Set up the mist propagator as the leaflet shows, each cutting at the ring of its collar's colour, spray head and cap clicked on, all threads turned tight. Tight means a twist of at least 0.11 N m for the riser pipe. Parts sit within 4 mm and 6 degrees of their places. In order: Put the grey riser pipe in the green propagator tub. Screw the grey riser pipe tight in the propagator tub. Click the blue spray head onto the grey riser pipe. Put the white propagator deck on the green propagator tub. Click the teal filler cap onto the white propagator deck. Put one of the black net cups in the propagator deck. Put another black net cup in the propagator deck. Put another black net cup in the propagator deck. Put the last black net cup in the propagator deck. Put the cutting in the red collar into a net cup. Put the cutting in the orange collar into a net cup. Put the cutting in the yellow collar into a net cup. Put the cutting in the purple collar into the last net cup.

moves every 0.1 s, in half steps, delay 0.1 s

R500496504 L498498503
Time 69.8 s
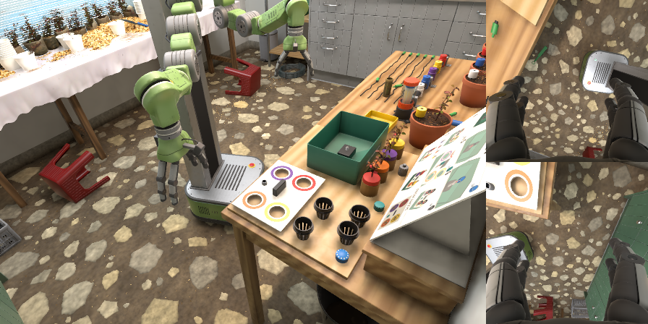C539 R447630398502600498455499410126t518426647i518574647m482574647r482426647e444582476 L541630554496600494401497514126t518574647i518426647m482426647r482574647e497593615

B502498498
B506492494
B513484488
B520475482
B526468475
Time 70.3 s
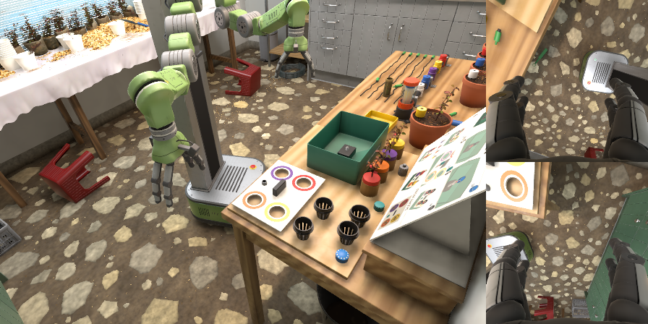C539 R444629394502600498453499412126t518426647i518574647m482574647r482426647e443582472 L541629547496600494401497517126t518574647i518426647m482426647r482574647e499593610

B530461470
B534455466
R497500501 B538450463
B540448461
B541446459
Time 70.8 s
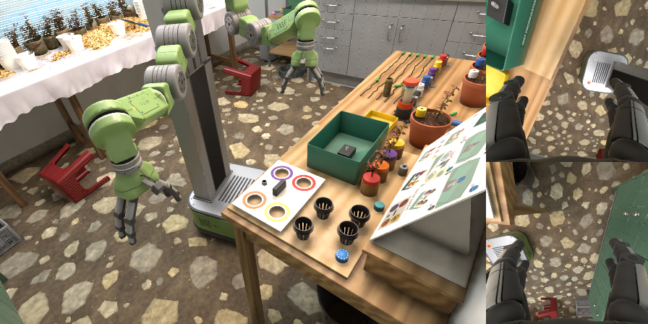C539 R428630366501600498443499418126t518426647i518574647m482574647r482426647e437581446 L543630507495600495404497528126t518574647i518426647m482426647r482574647e508593577

B542445458
B542445458
B541446459
B538449462
R498496506 L499498504 B535454466
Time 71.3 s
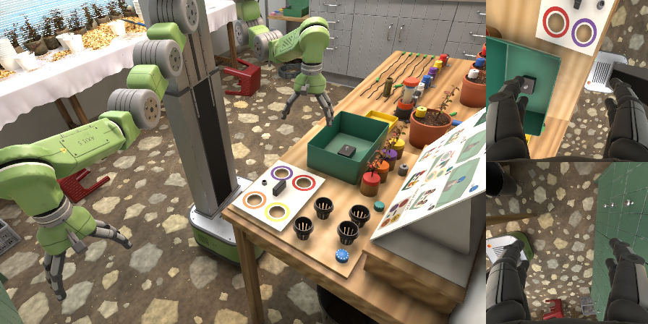C539 R403630336501600498431499427126t518426647i518574647m482574647r482426647e424582414 L538630457495600496410497543126t518574647i518426647m482426647r482574647e514593533

B531460470
B526467474
B521474479
B515482486
B509490492
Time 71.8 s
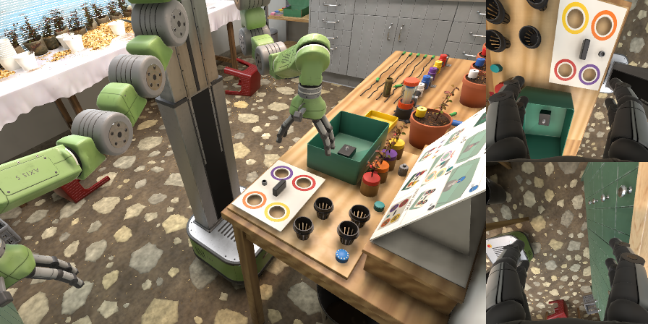C539 R384630319501600498425499434126t518426647i518574647m482574647r482426647e412582393 L531630426494600496414497551126t518574647i518426647m482426647r482574647e514593502

hold
hold
hold
hold
hold
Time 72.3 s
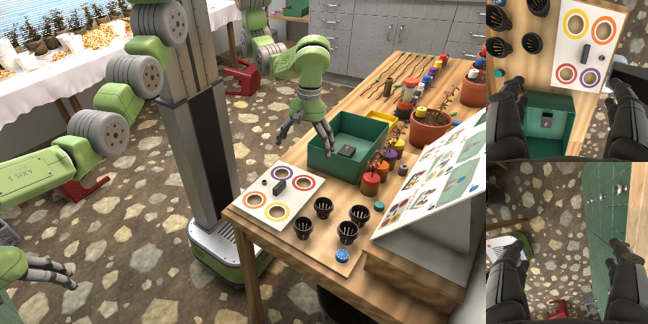C539 R383630318501600498424499435126t518426647i518574647m482574647r482426647e411582390 L531630425494600496415497552126t518574647i518426647m482426647r482574647e515593497

hold
hold
hold
hold
hold
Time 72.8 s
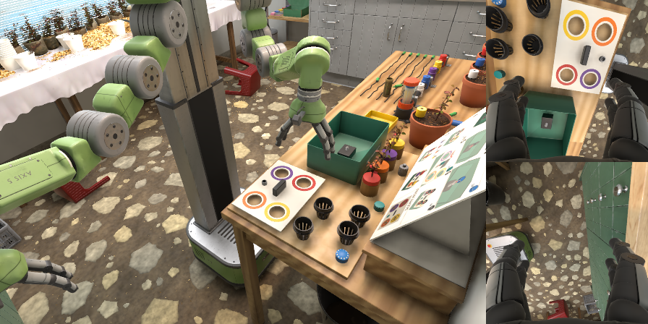C539 R383630317501600498424499435126t518426647i518574647m482574647r482426647e411582390 L530630424494600496415497552126t518574647i518426647m482426647r482574647e515593497

hold
hold
hold
hold
hold
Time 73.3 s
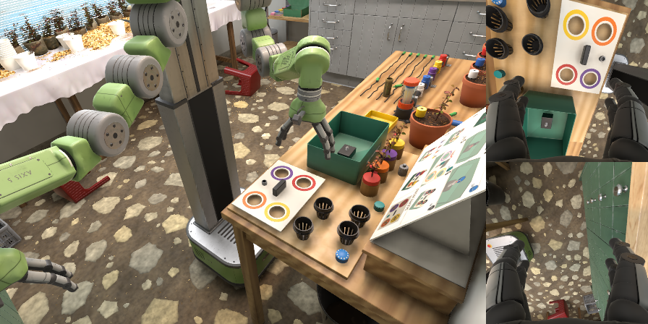C539 R383630318501600498424499435126t518426647i518574647m482574647r482426647e411582390 L530630424494600496415497552126t518574647i518426647m482426647r482574647e515593497

hold
E514502
E541505
E576510
E605514
E620516
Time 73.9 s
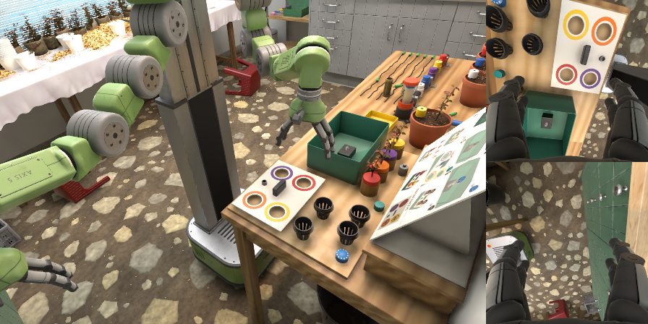C539 R383630318501600498424499435126t518426647i518574647m482574647r482426647e411582390 L530630424494600496415497552126t518574647i518426647m482426647r482574647e515593497

E616516
E594513
E559508
hold
hold
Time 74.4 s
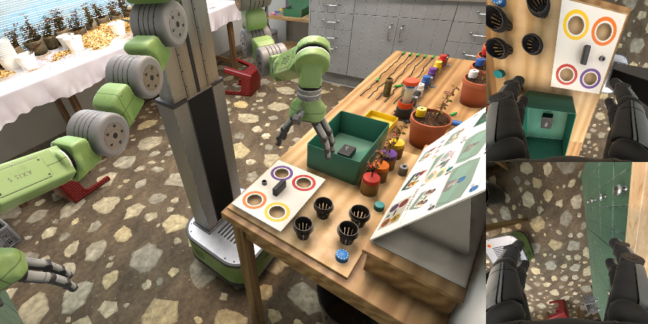C539 R383630318501600498424499435126t518426647i518574647m482574647r482426647e411582390 L530630424494600496415497552126t518574647i518426647m482426647r482574647e515593497

hold
hold
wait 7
R543492508500474500500t500502500i500498500m500498500r500502500 L539492522500526500500t500498500i500502500m500502500r500498500
R586486512500448500500t500508500i500492500m500492500r500508500 L582488541500552500500t500492500i500508500m500508500r500492500
R615482516501432502500t500512500i500488500m500488500r500512500 L609484555500568500500t500488500i500512500m500512500r500488500
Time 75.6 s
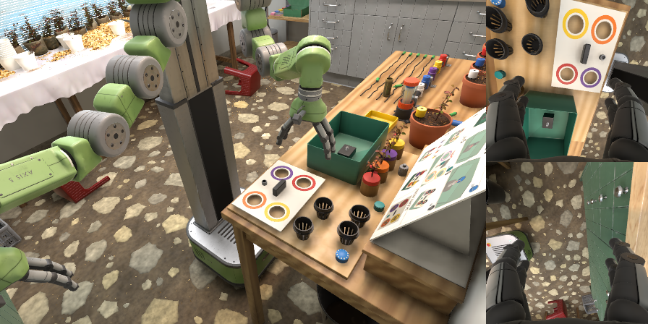C539 R386630318501600498428499430126t518427647i518573647m482573647r482427647e412583390 L533629425494600496418497558126t518573647i518427647m482427647r482573647e516592498

R625480518501426502500t500511500i500489500m500489500r500511500 L615484560499574498500t500489500i500511500m500511500r500489500
R628482515502424499500t500508500i500489500m500489500r500511500 L614482564499576498500t500492500i500511500m500511500r500489500
R625482515502424499500t500505500i500489500m500489500r500511500 L609482568499576498500t500494500i500511500m500511500r500489500
R622482515503424500500t500505500i500489500m500489500r500511500 L604480572500576497500t500495500i500511500m500511500r500489500
R623482517503424500500t500506500i500489500m500489500r500511500 L604482574500578497500t500495500i500511500m500511500r500489500
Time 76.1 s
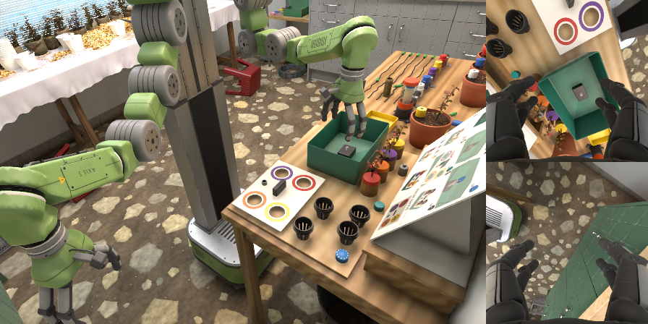C539 R418625321501600499486499401097t518442647i518555647m482555647r482445647e428591393 L563625441493600499471498596098t518558647i518444647m482444647r482556647e526582504

R626480517502424499500t500507500i500489500m500489500r500511500 L604482577499578498500t500493500i500511500m500511500r500489500e546488511
R625480515500424500500t500508500i500490500m500490500r500510500 L604482580500576500500t500492500i500510500m500510500r500490500
R625480515500424500500t500508500i500496500m500496500r500504500e534492503 L600482585502576499500t500491500i500504500m500504500r500496500e546490514
R623482517502424499500t500509500i500497500m500497500r500503500 L597482588500578497500t500491500i500504500m500504500r500496500
R622480515500426500500t500498500 L593484589499578498500t500501500i500501500m500501500r500499500e544490521
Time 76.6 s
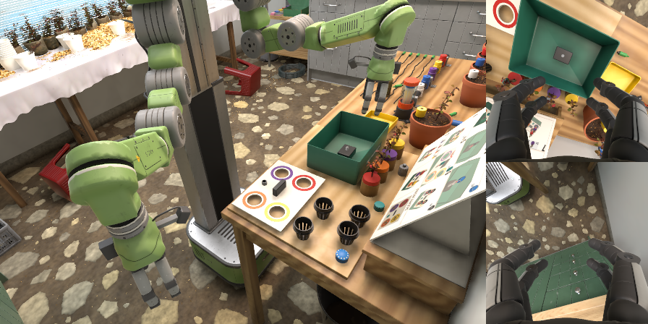C539 R451621324501600500553499415072t518453647i518541647m482541647r482459647e445587396 L590621461494600503539499592072t518547647i518459647m482459647r482541647e537576508

R622480515500426500500t500508499i500481497m500481497r500519497e537488500 L590482592499578498500t500492499i500519497m500519497r500481497e546490521
R622480515500426500500t500502500i500499500m500499500r500501500 L587482597500576500500t500498500i500501500m500501500r500499500e545488525
R622482515500424500500t500504500i500503500m500503500r500497500 L584482600502576499500t500496500e544484528
R622480515500424500500t500502500 L582482601500574497500e546486530
R618482516500428500500t500502500 L576484600499572498500t500499500e546490530
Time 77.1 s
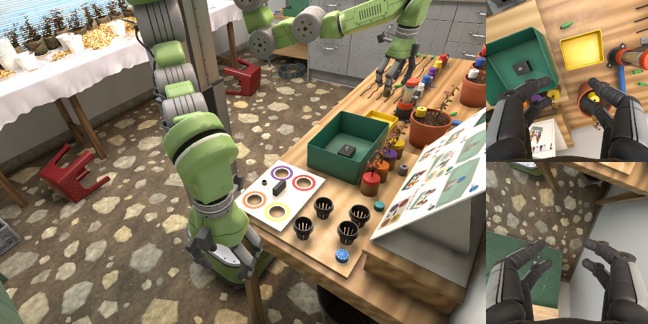C539 R483617327500600500595500469060t518459647i518535647m482535647r482465647e461581396 L614616485497600506589500545060t518540647i518465647m482465647r482535647e548572515

R602482513499438498500 L563486588500562500500e542492528
R577486511499452498500 L548488570502548499500e534494521
R540492508499474498500 L523492540502528499500e519498510
L506494516
hold
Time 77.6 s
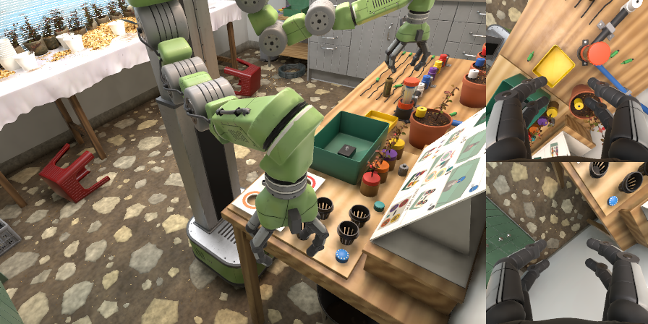C539 R507613330499600500598501518061t518461647i518539647m482539647r482462647e473574395 L630614505499600506600501498062t518539647i518461647m482461647r482539647e557570522

hold
hold
R500498503500500500500
hold
hold
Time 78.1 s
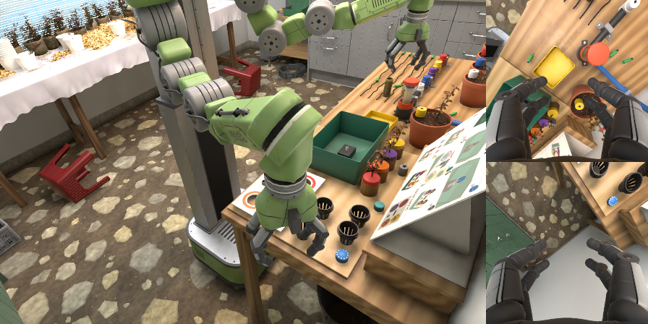C539 R507614330500600500598500518061t518461647i518539647m482539647r482461647e473575395 L629613505500600506600500498062t518539647i518461647m482461647r482539647e557570522

hold
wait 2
R497498503
R495498504 L496498501
hold
R495498504
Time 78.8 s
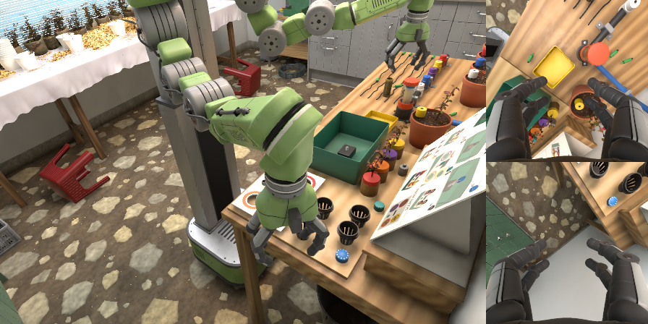C539 R507613330500600500598500518061t518461647i518539647m482539647r482461647e473575395 L629613505500600506600500498062t518539647i518461647m482461647r482539647e557570522

hold
hold
R500498503507466502500 L481502461492484499500t500497500i500503500m500503500r500497500
R500498503512434505500 L463508419483468499500t500491500i500508500m500508500r500492500
R500498500516414507500e516430484 L451512392479458497500t500488500i500512500m500512500r500488500e474540472
R500500500516408510500 L448512385479454497500t500492500i500508500m500508500r500492500e470546470
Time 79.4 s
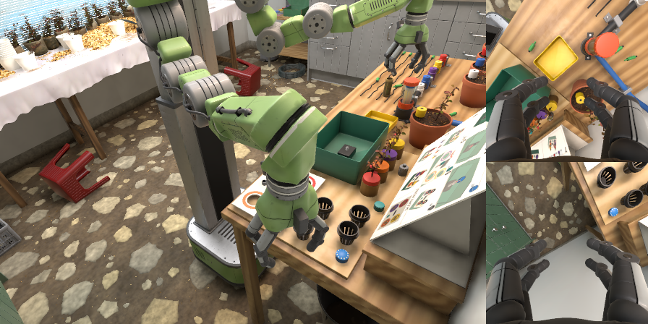C539 R507613330497600504591501540061t518461647i518539647m482539647r482461647e474570394 L626614497500600500600500509056t518536647i518464647m482464647r482536647e555574520

R501496502513404513500 L444512383478454495500t500488497i500517496m500517496r500483496
R501498504510404515500e530468496 L444516383478454492500t500498500i500502500m500502500r500498500e485540482
R504494505506404516500 L448512385479452491500t500492498i500511497m500511497r500489497
R501498507504404517500 L448518385480452488500t500501501i500497501m500497501r500503501
R501498507501404520500 L454532390481456487500
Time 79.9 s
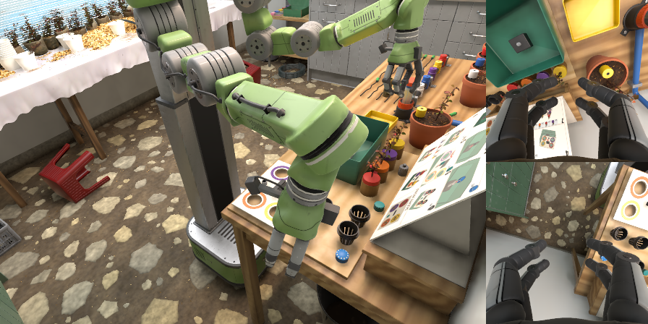C539 R507613329479598506529500596061t518461647i518539647m482539647r482461647e480557393 L612618465510598484587499549029t518523646i518478646m482478646r482522646e545586512

R501498507498404520500 L465546396484462490500
R501500507494404518500e505514527 L481566412488470492500i500498501m500498501r500502501e489570462
R499500508491404518500 L496580430491478492500
R499500508487404516500 L508580454493486495500
R498500510486408514500 L514570473
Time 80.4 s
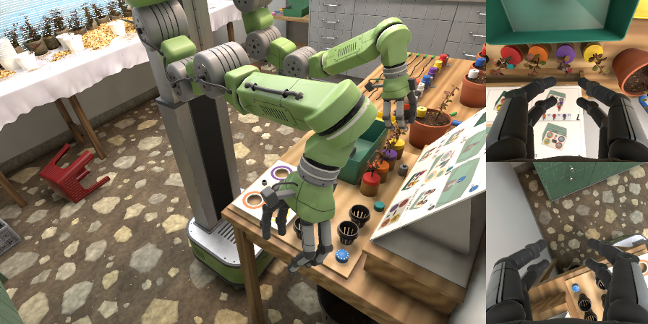C539 R507614329469593479444500583061t518461647i518539647m482539647r482461647e481561405 L605632439524595479567499574032t518524646i518476647m482476647r482524647e539602503

R498496510486422509500 L509542489
R496496508490440506500 L504514499
R497498503493466504500
R498500501498488501500 L503498503499500498500
R500500500500498500500 L501500502
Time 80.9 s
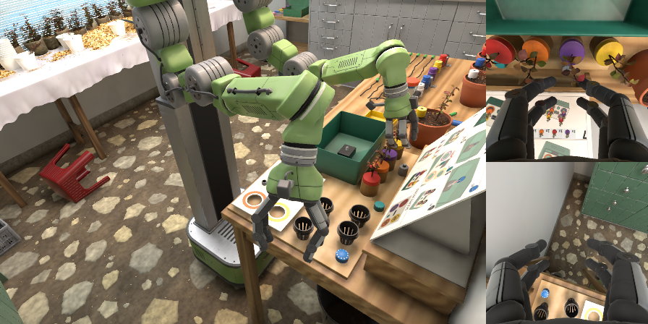C539 R507613330483587453406500534061t518461647i518539647m482539647r482461647e472573420 L607642435526594478565500576033t518524646i518476647m482476647r482524647e539605501

hold
hold
hold
hold
R498498504 L498498504
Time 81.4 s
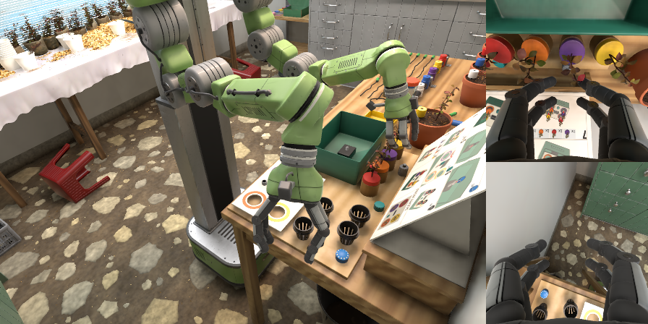C539 R508613330484587453406500533061t518461647i518539647m482539647r482461647e471573420 L607642435526594477565500576033t518524646i518476647m482476647r482524647e539606502

L500498506
hold
hold
R498498504
hold
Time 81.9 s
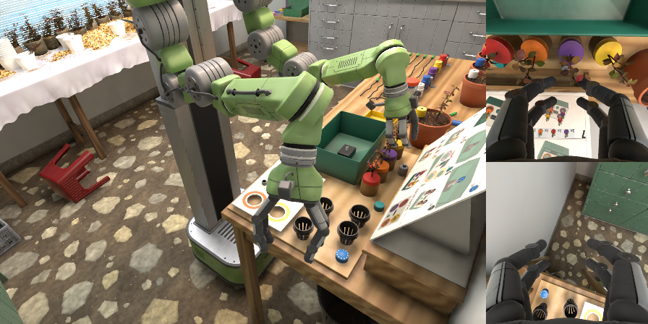C539 R508613330484587453406500533061t518461647i518539647m482539647r482461647e471573420 L607642435526594477565500576033t518524646i518476647m482476647r482524647e539606502

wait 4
R500498503
hold
R501498502 L500498500
hold
hold
hold
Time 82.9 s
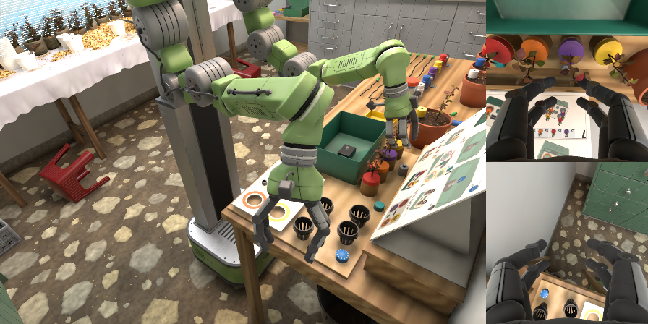C539 R508613330483587453406500533061t518461647i518539647m482539647r482461647e472573420 L608642435526594477565500576033t518524646i518476647m482476647r482524647e539605502

L509538492499500498500
L519576482497500497500
L523594478497500497500
L525588479
L518568485
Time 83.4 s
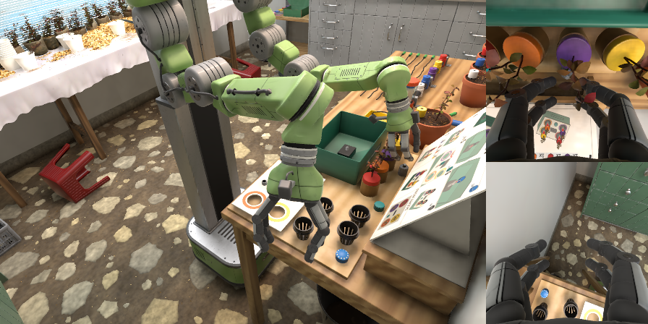C539 R508613330484587453406500533061t518461647i518539647m482539647r482461647e472573420 L611654432527593477565500576033t518524646i518476647m482476647r482524647e540608501

L517542489
L512530493
Lm500499500
hold
hold
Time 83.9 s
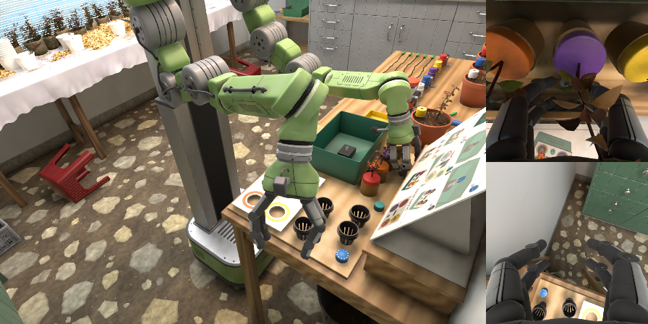C539 R506612331484587453406501533061t518461647i518539647m482539647r482461647e472572420 L612662430527593477565500576033t518524646i518476647m482476646r482525647e542606498

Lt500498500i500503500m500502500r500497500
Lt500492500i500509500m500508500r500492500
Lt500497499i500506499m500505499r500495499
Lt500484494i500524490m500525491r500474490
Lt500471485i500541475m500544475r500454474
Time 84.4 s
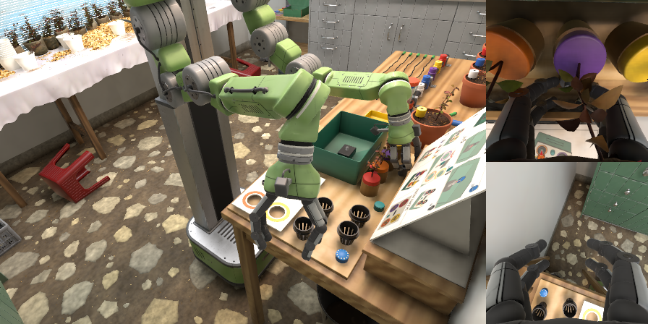C539 R507613331484587453406501533061t518461647i518539647m482539647r482461647e472573420 L612662430527593477565500576021t518519646i518482647m482478647r482524647e542607498

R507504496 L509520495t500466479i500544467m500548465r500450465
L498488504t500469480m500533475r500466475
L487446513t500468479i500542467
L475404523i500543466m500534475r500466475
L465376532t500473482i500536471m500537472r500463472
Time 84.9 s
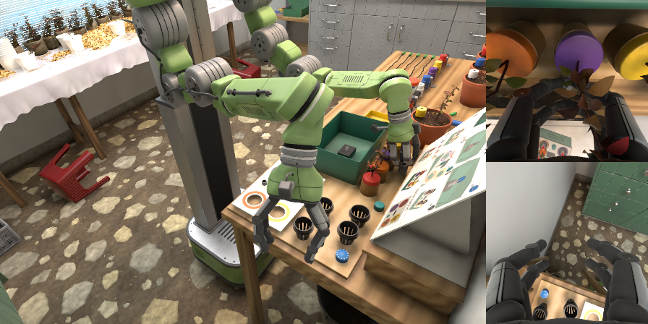C539 R508614329483587453406500533061t518461647i518539647m482539647r482461647e472573420 L612658431526594477565500576000t519506641i518497640m482496640r482505640e541608500

L457374539t500475484i500534475m500535474r500465474
L460380536t500509505i500489507m500490506r500509506
L475426521t500503503i500499503m500501502r500499502
L494474505t500508504i500489505m500491504r500508504
Lt500504502m500493503r500507503
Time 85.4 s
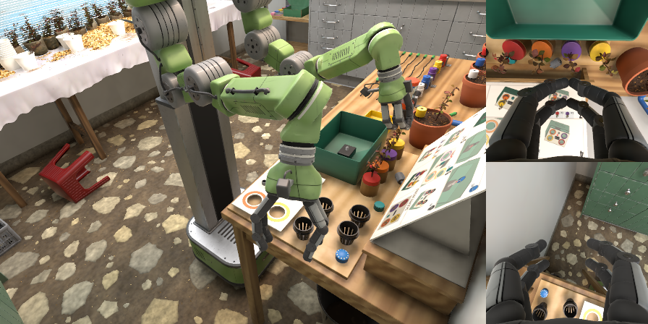C539 R507613330484587453406500533061t518461647i518539647m482539647r482461647e472573420 L603630438528593475565500576000t519510644i518494643m482493644r482507644e537605503

hold
Lr500503501
hold
hold
hold
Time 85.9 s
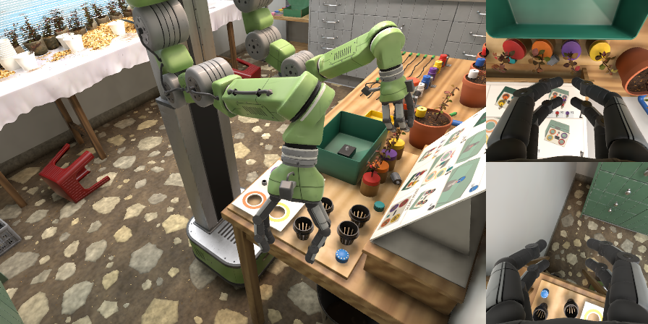C539 R508613330484587453406500533061t518461647i518539647m482539647r482461647e472573420 L604630438528593476565500576012t519514646i518486646m482486647r482514647e537604503

hold
hold
L493508480505500506500t500505500i500495500m500495500r500505500
L484516459509498511500t500511500i500489500m500489500r500511500
L483522452510498512500t500515500i500484500m500484500r500515500
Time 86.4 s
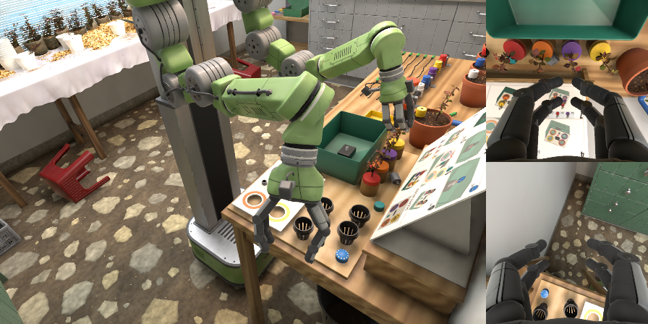C539 R508613330484587453406500533061t518461647i518539647m482539647r482461647e472573420 L603631436526594477565500576014t519515646i518485646m482485647r482515647e538603502

L485530458509500511500t500512500i500487500m500487500r500513500
L491534468506500508500
L496540477
L503540487501500502500
L505540493
